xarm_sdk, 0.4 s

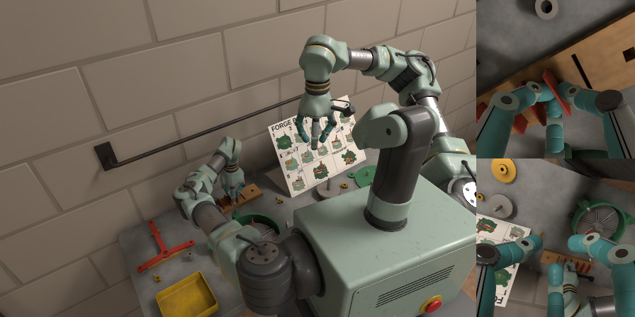R 376 -67 390, 0 0 -100, 0 100 0, 31, tips 0 -24 147, 20 12 147, -20 12 147. L 627 129 36, 6 2 -100, 22 -98 -1, 1, tips 0 10 147, 7 -5 146, -5 -5 146. Base. Camera -255 320 876, 78 -20 -59, -32 -94 -10
right.set_servo_cartesian([376.1, -66.7, 389.7, -180.0, -0.1, -180.0])
right.set_gripper_position(188)
right.move_thumb(0.0, -24.1, 146.6)
right.move_index(20.3, 11.7, 146.7)
right.move_middle(-20.3, 11.7, 146.7)
left.set_servo_cartesian([626.7, 128.8, 36.3, -179.7, -3.8, 12.5])
left.set_gripper_position(8)
left.move_thumb(0.0, 10.3, 146.5)
left.move_index(6.9, -5.0, 145.7)
left.move_middle(-5.4, -4.9, 146.1)
base.move(0.0, 0.0, 0.0)

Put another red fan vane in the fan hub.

right.set_servo_cartesian([376.1, -66.8, 389.7, -179.9, -0.1, -180.0])
right.set_gripper_position(192)
right.move_thumb(0.0, -24.0, 146.3)
right.move_index(20.9, 12.0, 146.8)
right.move_middle(-20.9, 12.0, 146.8)
left.set_servo_cartesian([626.3, 129.6, 49.6, -179.7, -3.8, 12.5])
left.set_gripper_position(0)
left.move_thumb(0.0, -3.7, 138.2)
left.move_index(-7.0, 5.1, 135.2)
left.move_middle(8.7, 7.1, 134.9)
